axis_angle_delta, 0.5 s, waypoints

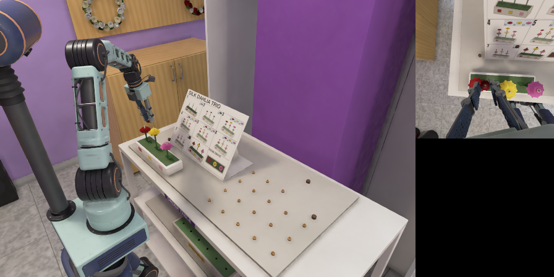R 417 387 210, 20 5 -98, 26 -97 1, 26. Base. Camera -136 -698 819, 55 65 -53, 75 -66 -4

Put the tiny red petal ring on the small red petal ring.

position: -1.2 3.3 -0.9; rotation: 0.99 -0.06 0.14 0.3; gripper: 2.1
base: 0.0 0.0 0.0
